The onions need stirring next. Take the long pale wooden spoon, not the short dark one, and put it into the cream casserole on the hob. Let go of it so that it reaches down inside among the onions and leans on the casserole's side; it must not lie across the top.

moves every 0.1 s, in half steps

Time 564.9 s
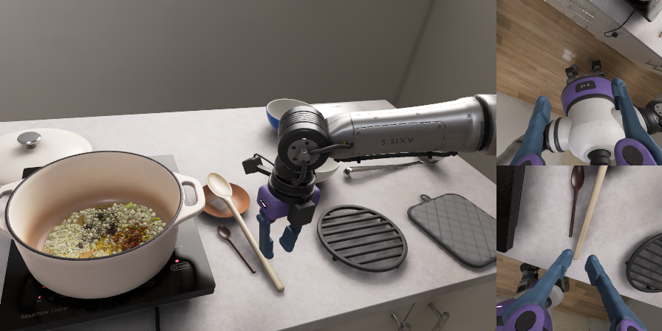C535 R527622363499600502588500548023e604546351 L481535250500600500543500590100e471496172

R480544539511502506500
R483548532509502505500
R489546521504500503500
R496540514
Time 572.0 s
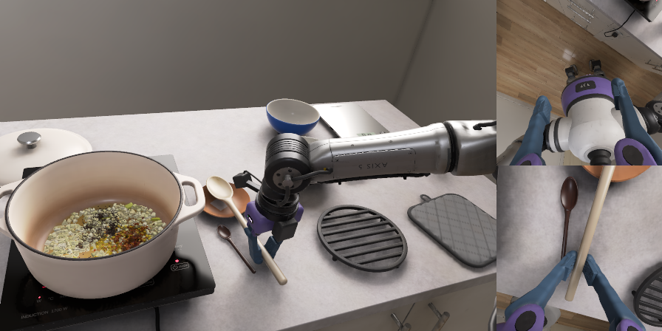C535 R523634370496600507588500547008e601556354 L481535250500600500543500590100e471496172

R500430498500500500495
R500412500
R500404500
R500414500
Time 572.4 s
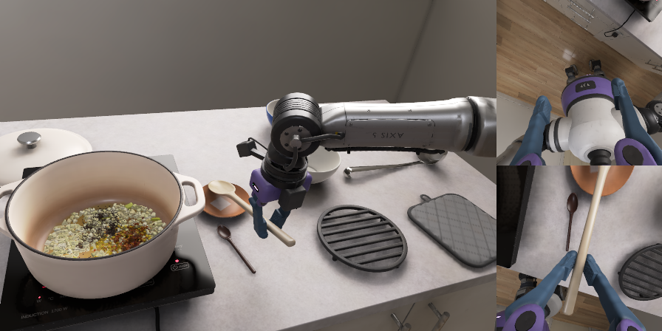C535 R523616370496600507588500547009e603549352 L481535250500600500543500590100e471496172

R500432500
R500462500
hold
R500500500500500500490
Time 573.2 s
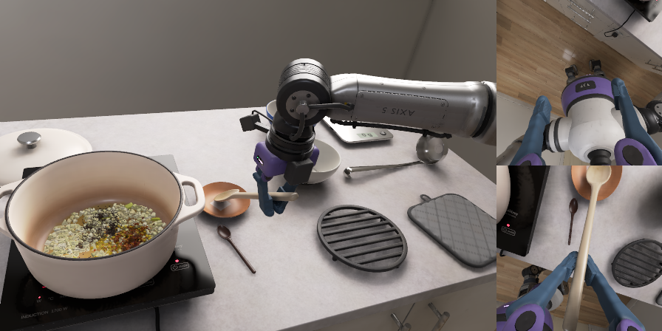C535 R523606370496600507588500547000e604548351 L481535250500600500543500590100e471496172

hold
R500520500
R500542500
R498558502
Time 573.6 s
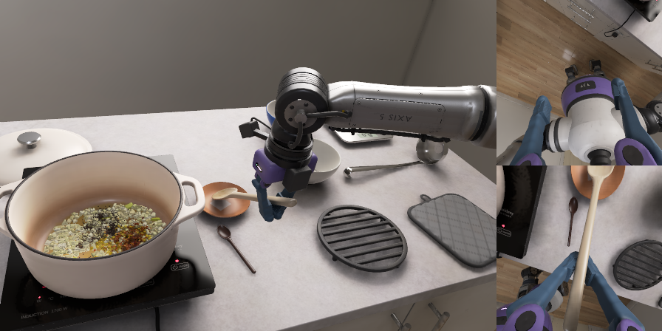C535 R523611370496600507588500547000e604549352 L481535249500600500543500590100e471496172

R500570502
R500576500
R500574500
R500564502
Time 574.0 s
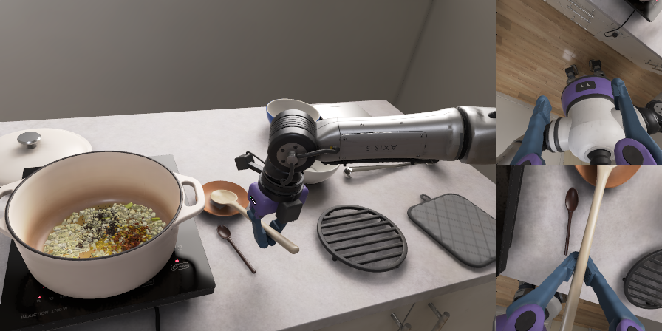C535 R523625370496600507588500547000e602553353 L481535250500600500543500590100e471496172

R500552502
R500536500
R500522500500500500517
R500510500
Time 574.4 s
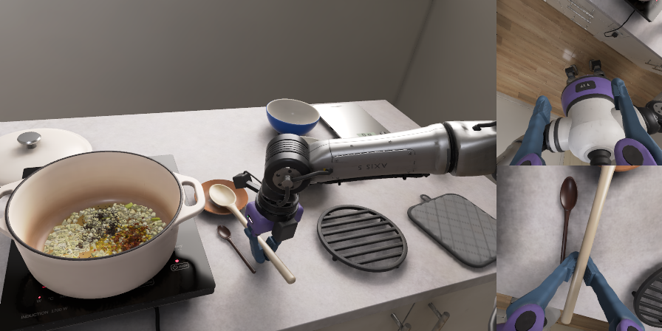C535 R523635370496600507588500547000e601557355 L481535250500600500543500590100e471496172

R500504500
hold
hold
hold
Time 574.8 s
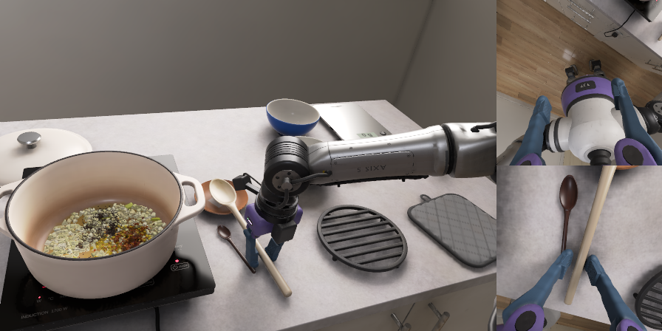C535 R523636370496600507588500547023e601557355 L481535250500600500543500590100e471496172

R500494500500500500517
R498474502498500500500
R497454504496500497500
R494444511493500495500
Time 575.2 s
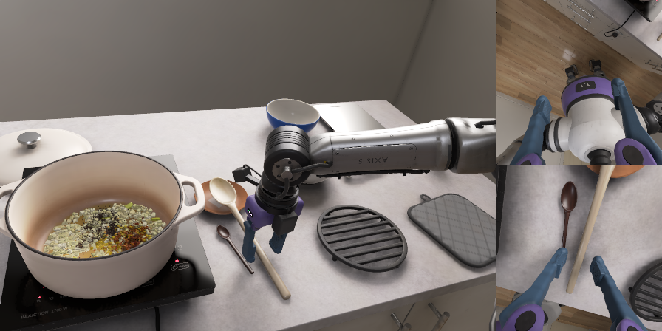C535 R523631371497600506588500547040e601556354 L481535250500600500543500590100e471496172

R489442519493500495500
R487458520492498497500
R489476519
R494488511498500498500
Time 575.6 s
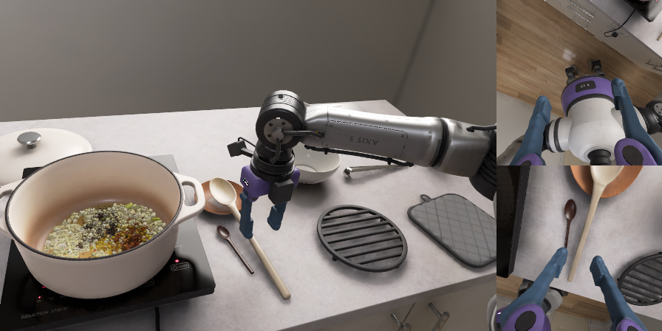C535 R521622374499600500588501548040e599565356 L481535250500600500543500590100e471496172

hold
hold
R491516517508500503492
R483532534515500508500
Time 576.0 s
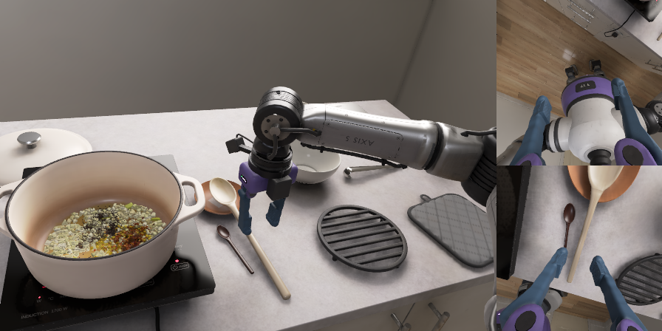C535 R520621376500600501588500548040e598568357 L481535249500600500543500590100e471496172

R485546534513500508500
R488550524509500505500
R492546515
R497538508
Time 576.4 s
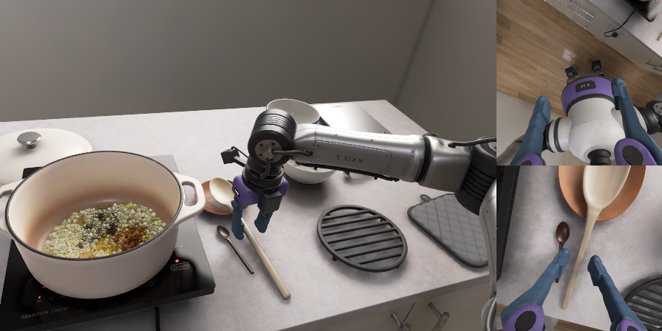C535 R517631382495599509588500548032e597572357 L481535250500600500543500590100e471496172

R499524504
R498510500
R498504500
R500502500
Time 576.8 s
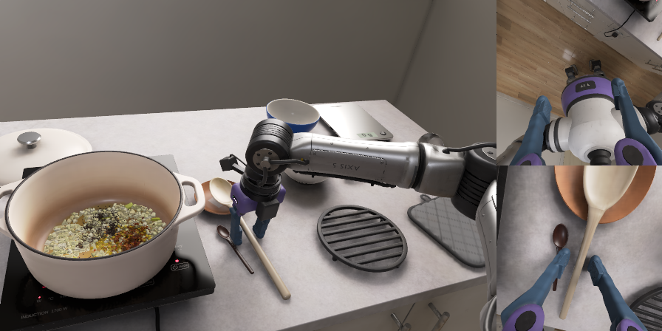C535 R516636383495599509588500548032e596573357 L481535250500600500543500590100e471496172

hold
R500498500500500500480
hold
R500500500
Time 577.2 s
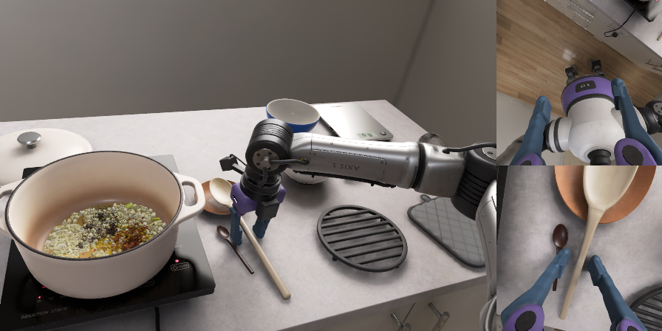C535 R516636383495599509588500548030e596573357 L481535250500600500543500590100e471496172

hold
hold
hold
R500500500500500500497
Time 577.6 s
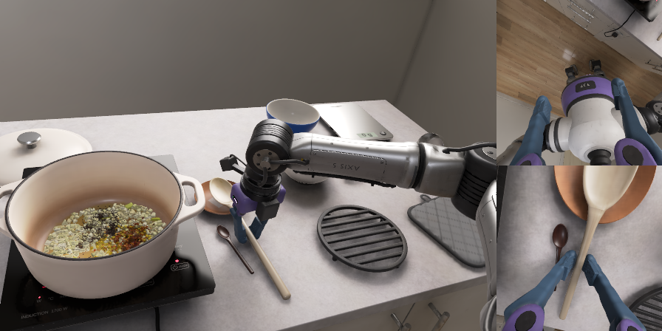C535 R516636383495599509588500547012e596573357 L481535250500600500543500590100e471496172

hold
R500500500500500500495
R500500500500500500495
hold
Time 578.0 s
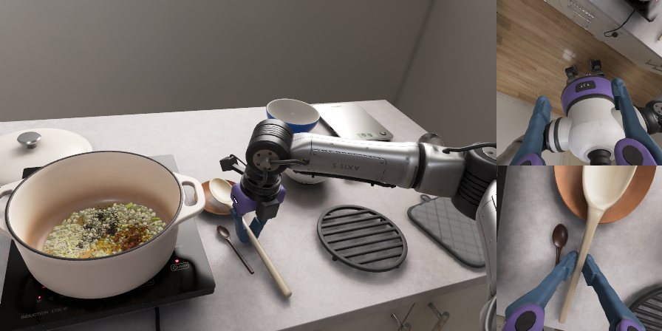C535 R516636383495599509588500547005e596573357 L481535250500600500543500590100e471496172

hold
R500490500
R500478500
R500454500
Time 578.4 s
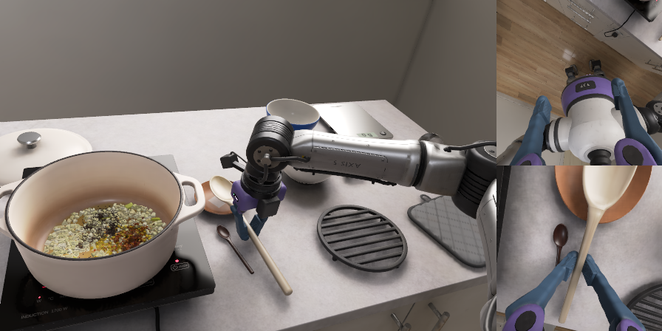C535 R516634383495599509588500547005e596572357 L481535250500600500543500590100e471496172

R500430500
R500410500
R498402500
R500414500
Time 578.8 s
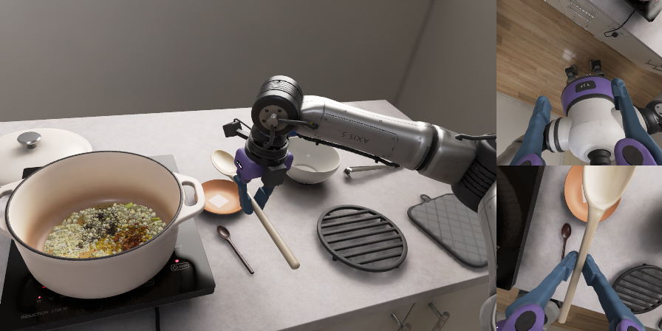C535 R516615383494599510588500548005e596571357 L481535249500600500543500590100e471496172

R500434500
R500464500
R500488500
hold
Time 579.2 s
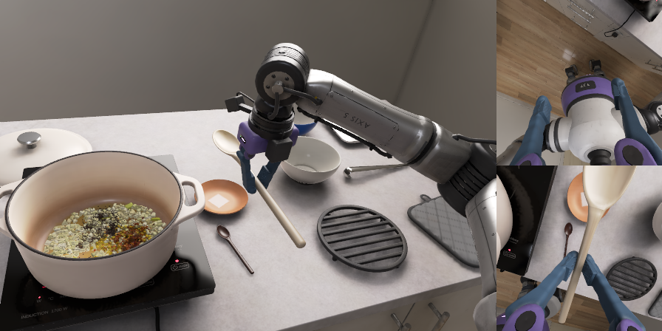C535 R516606383495599509588500548005e593574358 L481535250500600500543500590100e471496172

hold
R489478492
R476456482e452530511
R462450472500498498500e441518513
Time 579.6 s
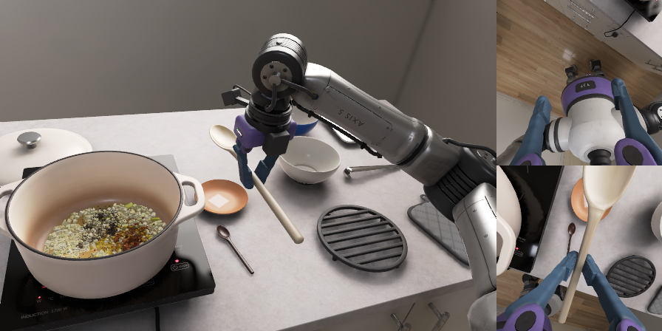C535 R514601381495599509588500547005e588578359 L481535250500600500543500590100e471496172

R453454462500496498500e441500513
R442458457500492500500e439482513
R435462449500488500500e442472511
R430470443496486499500e438466509
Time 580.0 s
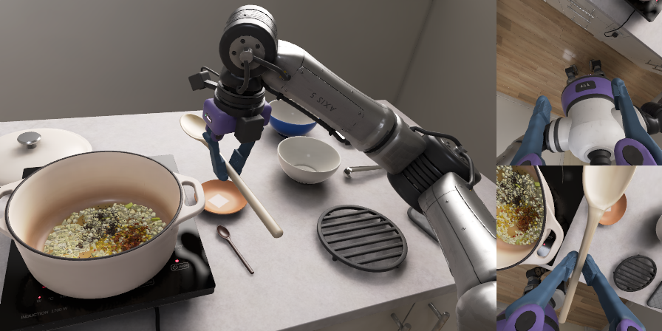C535 R503592373495599509586499552005e574575362 L481535250500600500543500590100e471496172

R426478440492486497500e430464505
R424488440485486492500e423462502
R426498440480484487500e416466495 Le500502502
R434508443478486482500e419472489 Le500500500
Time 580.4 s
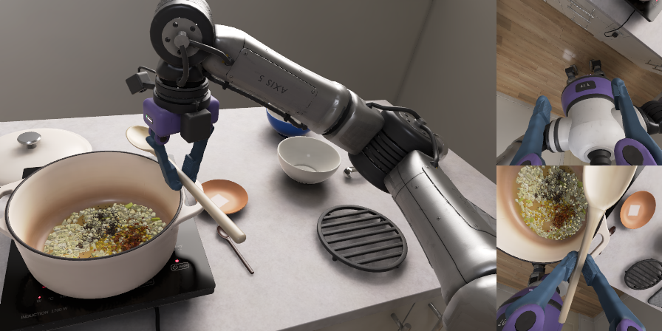C535 R485589358502600499578500562005e557567362 L481535250500600500543500590100e471496172

R441518448477488480500e426478484
R450526456477490480500e430484483
R459534463477494480500e440492483 Le498496500
R470540471476498482500e450496484
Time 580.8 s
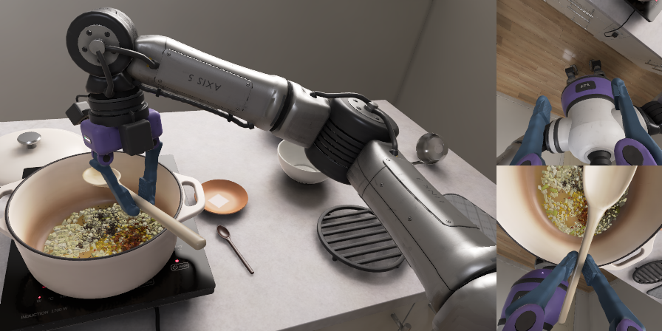C535 R474594348518597481574499568005e541562358 L481534250500600500543500590100e471495172

R481542481478498482500e462506486 Le502506500
R490536488482500485500e472504487
R495532493488500488500e479506491 Le502504500
R499520496491500493500e484502496
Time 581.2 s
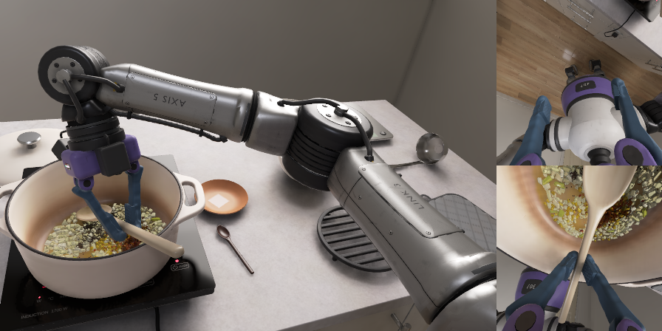C535 R471602345530590468573500568005e533564355 L481534250500600500543500590100e471496172

R500514498495500495500e494502497 Le498496500
R500508500e500502498
R500504500 Le502506500
hold
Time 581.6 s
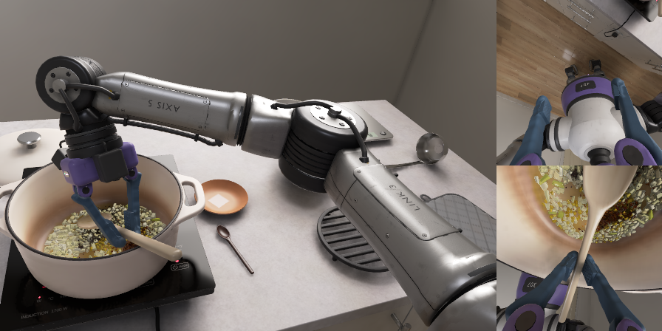C535 R471604344532589466573500568005e532564355 L481535250500600500543500590100e471496172

hold
hold
hold
hold
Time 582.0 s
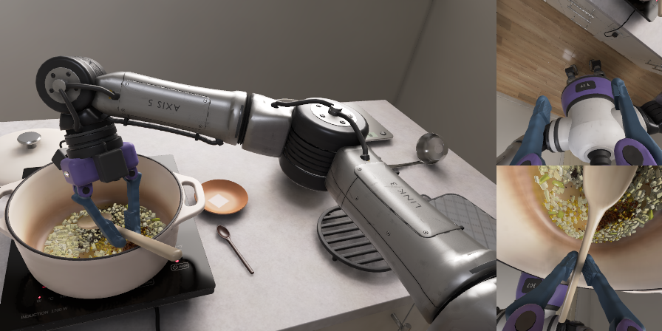C535 R471605344532589466573500568005e532563355 L481535250500600500543500590100e471496172

hold
hold
R500500500498500500519
hold
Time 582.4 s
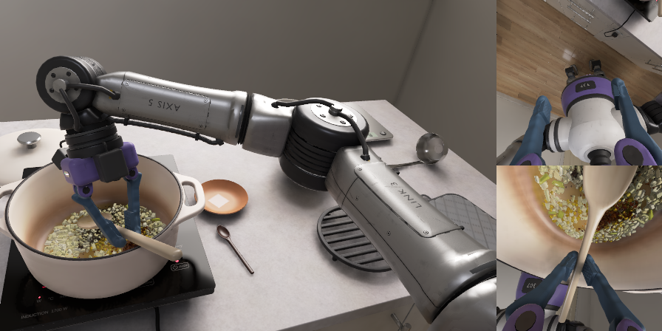C535 R471605344532588466573500568005e533563355 L481535250500600500543500590100e471496172

hold
hold
hold
hold
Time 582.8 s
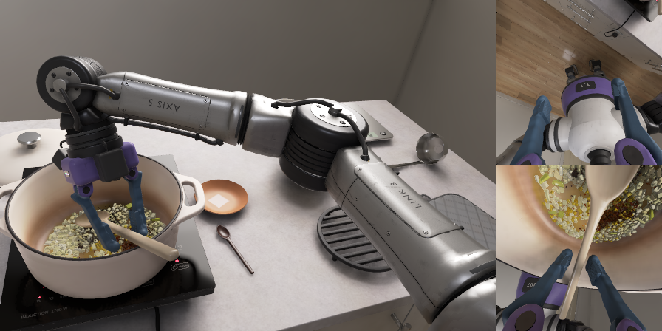C535 R471605344532588466573500568025e532563355 L481535250500600500543500590100e471496172

R498494502500500500515
R493478507e491478495
R490456511e487454490
R491434509e488430484
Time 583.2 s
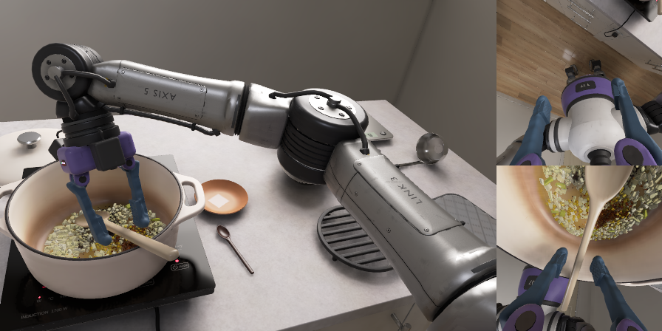C535 R469600346532588465573500568040e531558354 L481535250500600500543500590100e471496172

R497418504e493416481
R509412491e509412481
R522416477e523422485
R534424465e535438493
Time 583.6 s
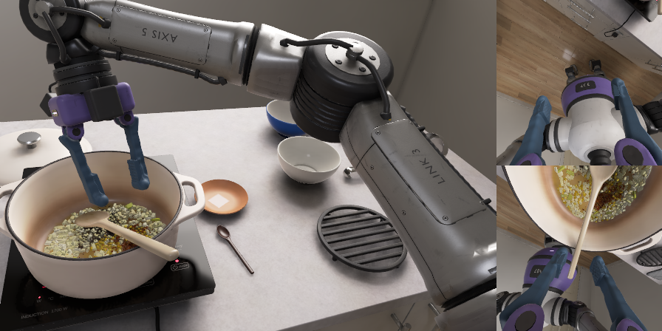C535 R471581344532588466573500568040e532540350 L481535250500600500543500590100e471496172

R539434459e540454500
R536452463e536470502
R529470472e526482502
R514486486
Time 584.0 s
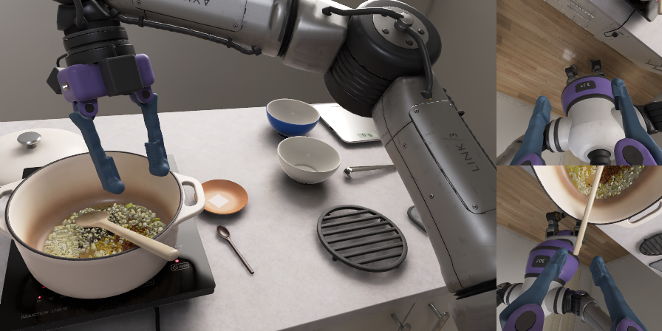C535 R479570336532589466573500568040e541532350 L481535249500600500543500590100e471496172

R503496496
hold
hold
hold
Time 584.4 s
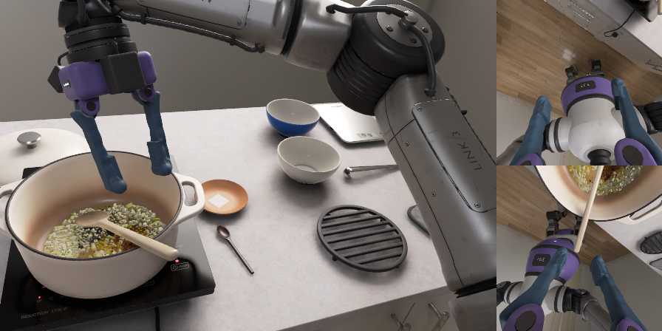C535 R479569335532588466573500568040e541532350 L481535250500600500543500590100e471496172

hold
hold
hold
hold
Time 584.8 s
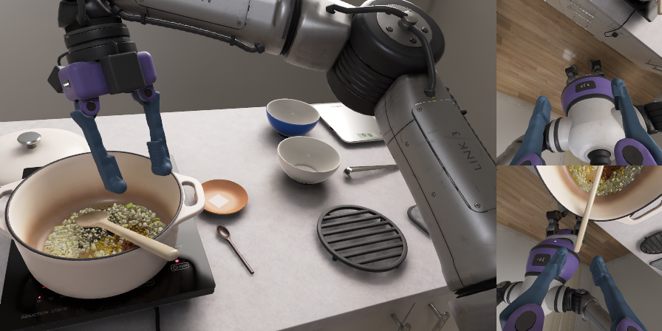C535 R479569335532588466573500568040e541532350 L481535250500600500543500590100e471496172

hold
hold
hold
hold
hold
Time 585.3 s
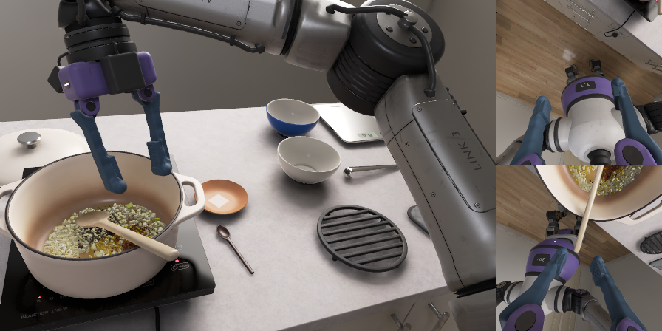C535 R479569335532588466573500568040e541532350 L481535250500600500543500590100e471496172

hold
hold
hold
hold
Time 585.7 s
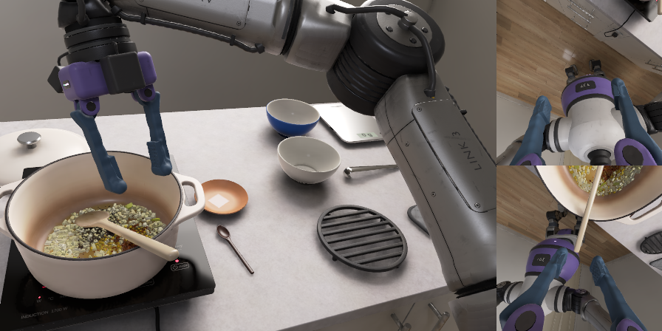C535 R479569335532588466573500568040e541532350 L481535250500600500543500590100e471496172

done
